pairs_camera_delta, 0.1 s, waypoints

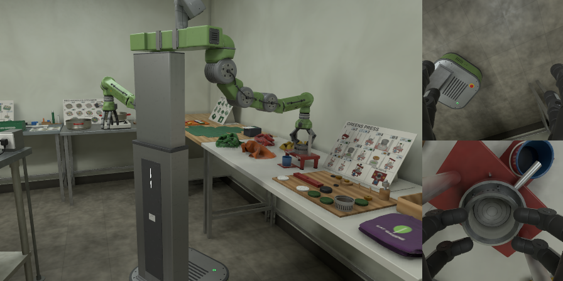R 533 19 1805, -1 98 21, -87 -12 48, 46, tips 18 -33 133, 18 29 131, -18 28 131, -18 -30 131. L -630 -96 1930, -1 98 21, 7 -21 97, 126, tips 18 74 147, 18 -74 147, -18 -74 147, -18 74 147. Base. Camera 530, 1 -98 -22

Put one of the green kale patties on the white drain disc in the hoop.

R: position x=+0 y=-29 z=-6 rotation rx=+0.1 ry=+0.6 rz=+0.0 grip=+12 thumb thumb_x=+0 thumb_y=-4 thumb_z=+5 index index_x=+0 index_y=+8 index_z=+6 middle middle_x=+0 middle_y=+9 middle_z=+6 ring ring_x=+0 ring_y=-7 ring_z=+6 | L: position x=+0 y=+0 z=-1 rotation rx=-0.1 ry=+0.1 rz=+0.1 | base forward=+0 left=+0 turn_left=+0.0
